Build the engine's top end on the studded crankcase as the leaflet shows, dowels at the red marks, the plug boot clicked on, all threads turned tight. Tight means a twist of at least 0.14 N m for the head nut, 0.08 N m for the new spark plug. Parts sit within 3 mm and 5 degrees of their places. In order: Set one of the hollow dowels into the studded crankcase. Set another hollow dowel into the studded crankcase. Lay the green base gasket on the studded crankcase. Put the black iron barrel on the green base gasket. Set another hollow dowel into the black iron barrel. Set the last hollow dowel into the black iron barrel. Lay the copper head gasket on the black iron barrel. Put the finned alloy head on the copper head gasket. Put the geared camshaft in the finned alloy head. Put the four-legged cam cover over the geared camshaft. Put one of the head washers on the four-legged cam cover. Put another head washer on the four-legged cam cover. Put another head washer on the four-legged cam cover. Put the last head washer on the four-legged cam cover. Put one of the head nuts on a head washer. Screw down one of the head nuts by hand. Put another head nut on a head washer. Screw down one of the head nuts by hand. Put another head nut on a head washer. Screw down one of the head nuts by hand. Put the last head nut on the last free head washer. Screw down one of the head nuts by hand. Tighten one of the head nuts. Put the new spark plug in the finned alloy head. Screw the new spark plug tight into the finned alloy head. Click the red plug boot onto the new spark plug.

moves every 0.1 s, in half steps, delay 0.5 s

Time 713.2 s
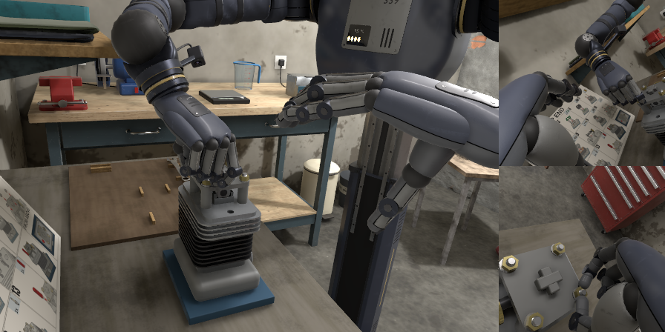C522 R490557378500600500584500446002t516535606i520559609m506545563r490543556l478542551e457499464 L524529334449576540560565453096t515512623i521394624m504393625r487393621l472397603e613525355

hold
hold
hold
hold
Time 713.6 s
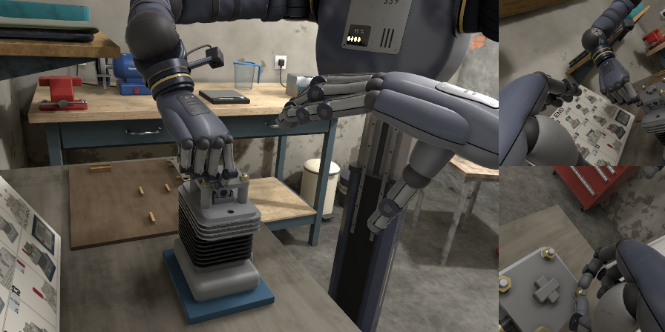C522 R490557378500600500572500430002t516535606i520559609m506545563r490543556l478542551e454496469 L524529334449576540560565453096t515512623i521394624m504393625r487393621l472397603e613525355

R499500502
R497502503
hold
Rt503514492i497486490
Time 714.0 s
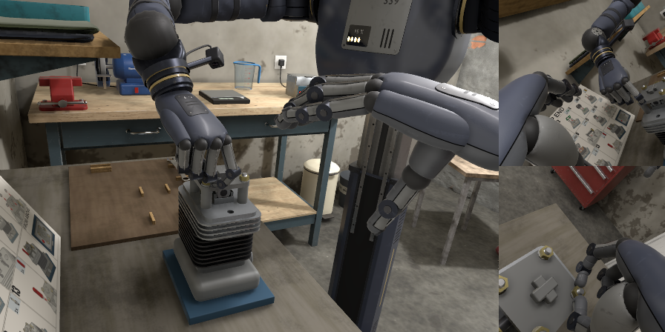C522 R489557378500600500570500429002t518535606i525558609m506545563r490543556l478542551e454495469 L524529333449576540560565453096t515512623i521394624m504393625r487393621l472397603e613525355

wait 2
R496500501500502500500t502507497i502492496
Rt499500500i504499500
Rt500498500i504501500
Rt500497500i503503500
Rt500495502i501504500
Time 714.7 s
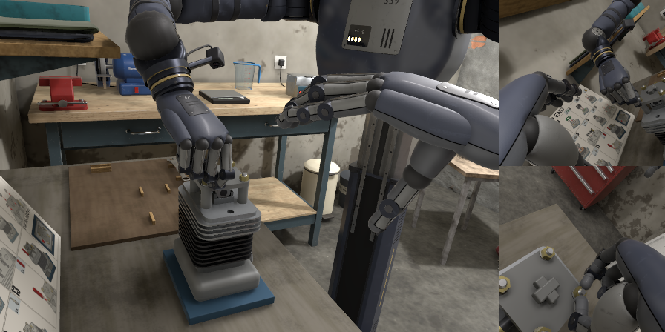C522 R489557378500600500571500429002t517535606i518559608m506545563r490543556l478542551e454495469 L524529334449576540560565453096t515512623i521394624m504393625r487393621l472397603e613525355

Rt500495500i500506499m500499503r500499502l500499501
Ri498506499m500499507r500498506l501498505
Ri497503499m500498507r500499504l500499503
Rt500499500i497500500m500499507r500498504l501499505
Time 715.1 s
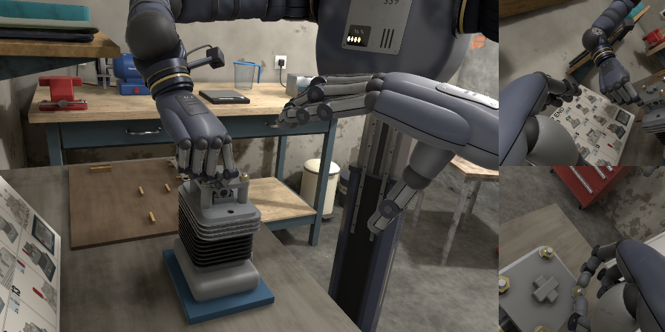C522 R489557378500600500570500429004t517534606i522560609m506545563r490543556l478542551e454495470 L524529334449576540560565453096t515512623i521394624m504393625r487393621l472397603e613525355

Rm500500505r500499505l500499504
Ri498499500
Rl500499502
Rm500500501r500500502
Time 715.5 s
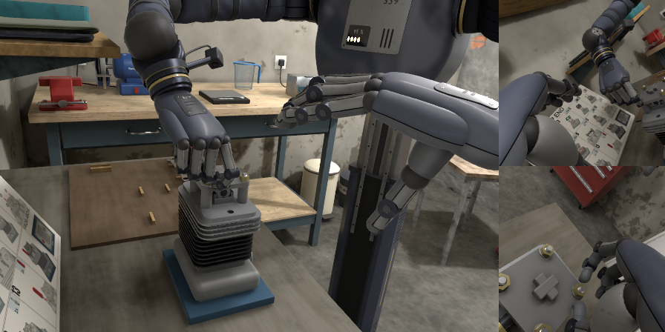C522 R489557378500600500570500429011t518529606i521567608m506544567r490541559l478540554e454495470 L523529334449576540560565453096t515512623i521394624m504393625r487393621l472397603e613525355

Rl501500501
hold
hold
R502500501500482500500i500499500
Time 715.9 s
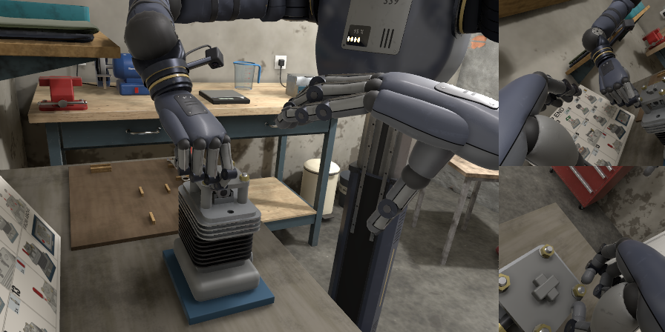C522 R489557378500600500570500429011t518528606i518566608m506543573r490540565l478539558e454495470 L523529334449576540560565453096t515512623i521394624m504393625r487393621l472397603e613525355

R504500501500464500500
R504500501500456500500
R504500499500460500500t500504500i500496500
R504500499500474500500t500505500i501495500
Ri501495500
Ri501495500
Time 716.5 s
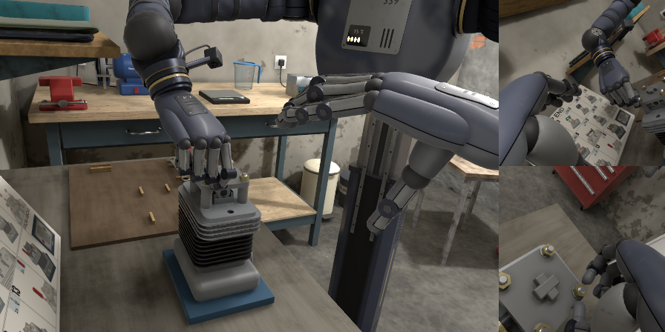C522 R489557378500600500574500432011t518528606i518566608m506543574r490540566l479539559e454496469 L524529334449576540560565453096t515512623i521394624m504393625r487393621l472397603e613525355

Rt500501500i500495500
R499500502t500502500i500499500
Rt500503500i500500499
Rt500502498i501495497
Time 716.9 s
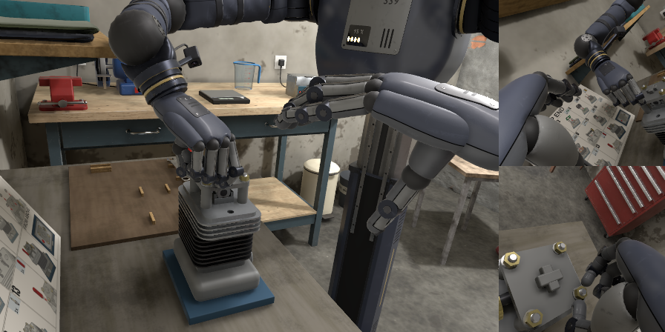C522 R490557378500600500589500455007t518531606i518563608m506543574r490540566l479539559e457499464 L524529333449576540560565453096t515512623i521394624m504393625r487393621l472397603e613525355

Rt501509494i502487493m500500497r500501498l500500498
Rt502516490i504481488r500500497
R497500501500502500500t503518490i505480487m500500497r500500497l501500497
R497500501500508500500t503519489m500500497r500500497
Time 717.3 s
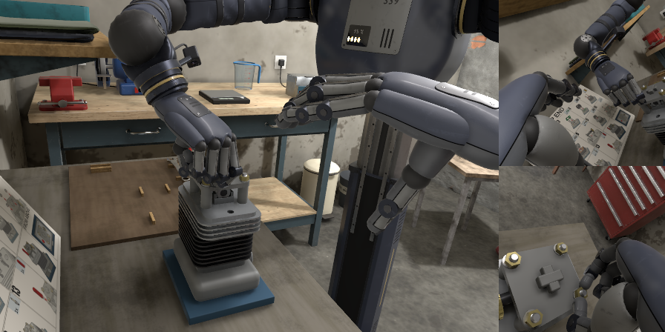C522 R490557378500600500589500455003t517534606i518559609m506543574r490540566l479539559e457499464 L524529334449576540560565453096t515512623i521394624m504393625r487393621l472397603e613525355

R496500501500516500500t502518489m500500497r500500497l501501498
R494500498500528500500t502517490i504481488m500500497r500500497l500500498e489484515
R492502498499540502500i504482488m500500497r500500497l500500498
R492502498499546502500t503516491i504483489m500500497l500500498
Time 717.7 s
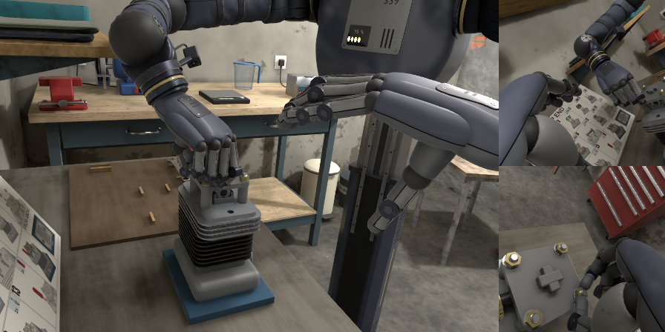C522 R490557378500600500589500455001t517535605i518558608m506543572r490540564l479539558e457499464 L524529333449576540560565453096t515512623i521394624m504393625r487393621l472397603e613525355

R492502500500544500500t502515492i503484490m500500497r500501497l500501498
R492502500500534500500t502514492m500500497l500501498
R494502500500524500500i503485490m500501498l500501498
R494502500t503513493i503485491r500501499
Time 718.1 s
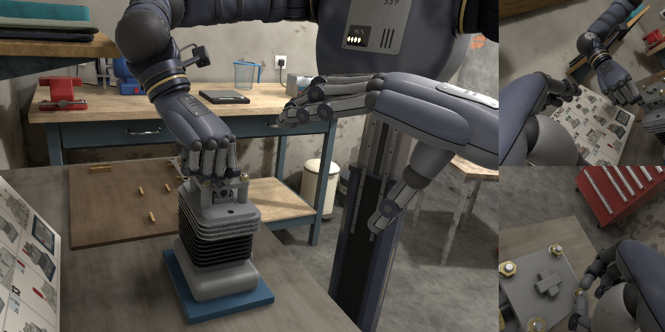C522 R490557378500600500581500442001t517535606i518558609m506543568r490540561l479540555e456498466 L524529334449576540560565453096t515512623i521394624m504393625r487393621l472397603e613525355

R494502500500504500500t502513493m500501499l500501499
Rm500501499r500501499
Ri503486491r499501499
R494502500500504500500
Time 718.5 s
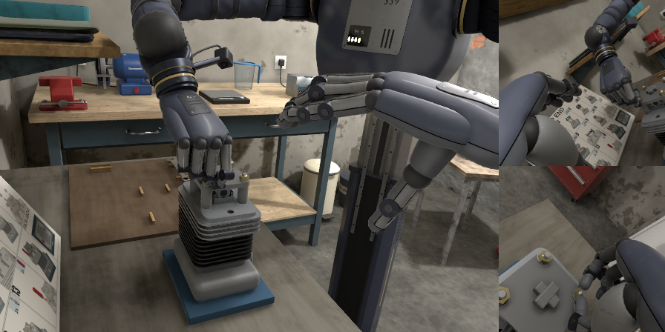C522 R490557378500600500562500422001t517535606i519558609m506544564r490541558l479541552e453494470 L524529334449576540560565453096t515512623i521394624m504393625r487393621l472397603e613525355

R494502500500510500500
R494502500500516500500
R493502502500528500500
R493502502500540500500
R493502502500546500500e496466507
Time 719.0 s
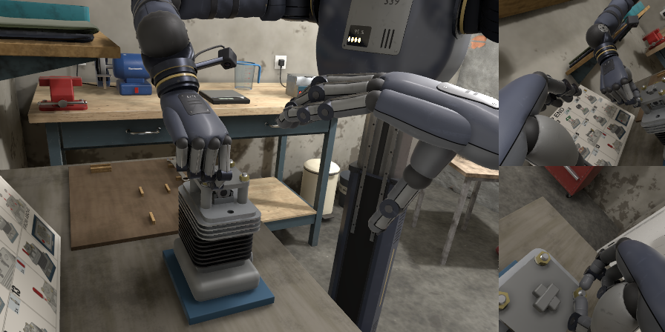C522 R490557378500600500560500420002t517535606i518558608m506545563r490542556l478542551e453493471 L524529334449576540560565453096t515512623i521394624m504393625r487393621l472397603e613525355

R493502502500544500500
R493502502500534500500
R493502502500524500500
hold
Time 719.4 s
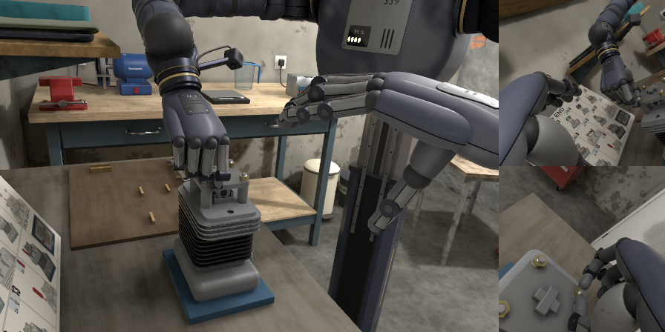C522 R490557378500600500552500415002t517535606i519558609m506545562r490542556l478542551e453491472 L524529334449576540560565453096t515512623i521394624m504393625r487393621l472397603e613525355

R496502501499506502500
hold
hold
Rt503510495i502489494r500501500
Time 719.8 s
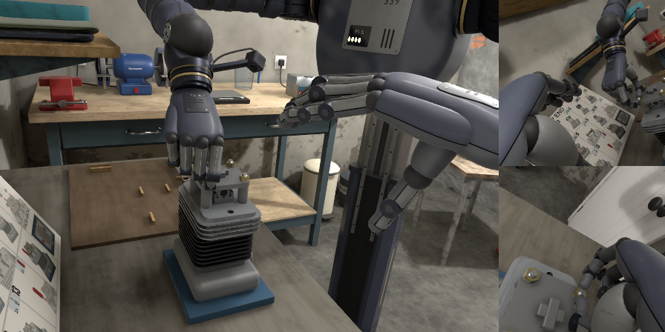C522 R489557378500600500522500402002t517534606i519558609m506545562r490542556l478542551e452486473 L524529334449576540560565453096t515512623i521394624m504393625r487393621l472397603e613525355

Rt501503498i500496498
Rt499499500i499501500r500499500
R497502501t499498500i499502500r500499500
Rt499496502i499504500
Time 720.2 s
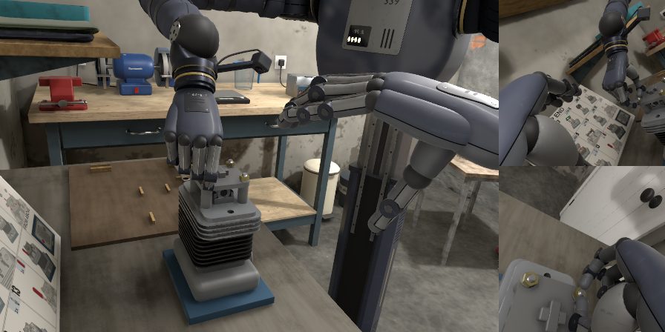C522 R489557379500600500516500401002t517534606i519558609m506545562r490542556l478542551e452486473 L524529334449576540560565453096t515512623i521394624m504393625r487393621l472397603e613525355

Rt500495501i500504500
Rt500496500i498506499m500499505r500500503l500498504
Ri499504499m500498507r500499504l500499503
Rt501499499m500499508r500499507l501498506
